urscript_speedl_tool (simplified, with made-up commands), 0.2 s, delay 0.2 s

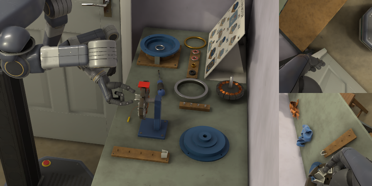R -36 1091 1387, 98 6 -18, -17 70 -69, 13, tips 15 28 124, 15 67 125, 7 44 68, -10 40 61, -22 40 55. L -204 1340 1938, -67 68 31, -68 -73 12, 96, tips 15 12 123, 21 -106 124, 4 -106 125, -12 -107 122, -28 -104 102. Base. Camera 2082, 0 61 79, 100 0 0

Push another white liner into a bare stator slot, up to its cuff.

right: speedl(in_tool([0.000, 0.003, 0.003, -0.03, 0.04, 0.00]), a=5)
right: rq_move(241)
right: set_thumb([-0.001, 0.020, 0.000])
right: set_index([0.005, -0.039, 0.000])
right: set_middle([0.004, 0.000, 0.007])
right: set_ring([0.001, -0.001, 0.010])
right: set_little([0.003, -0.003, 0.005])
left: speedl(in_tool([0.000, 0.000, 0.000, 0.00, 0.00, 0.00]), a=5)
left: rq_move(0)
left: set_thumb([0.000, 0.000, 0.000])
left: set_index([0.000, 0.000, 0.000])
left: set_middle([0.000, 0.000, 0.000])
left: set_ring([0.000, 0.000, 0.000])
left: set_little([0.000, 0.000, 0.000])
set_base([0.000, 0.000, 0.00])
